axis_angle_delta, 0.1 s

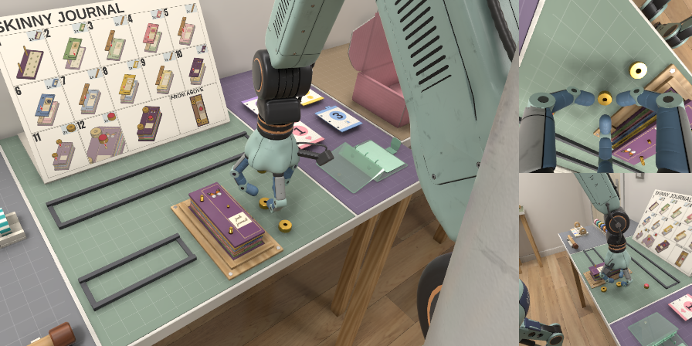R 410 -124 26, 0 0 -100, -17 99 0, 35, tips 0 -26 133, 22 13 133, -22 13 133. Base. Camera -40 278 582, 59 -50 -64, -59 -80 7

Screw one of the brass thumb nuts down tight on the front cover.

position: 0.0 0.1 -0.4; rotation: -0.53 -0.10 -0.84 0.1; thumb: 0.0 0.0 0.0; index: 0.0 0.0 0.0; middle: 0.0 0.0 0.0
base: 0.0 0.0 0.0
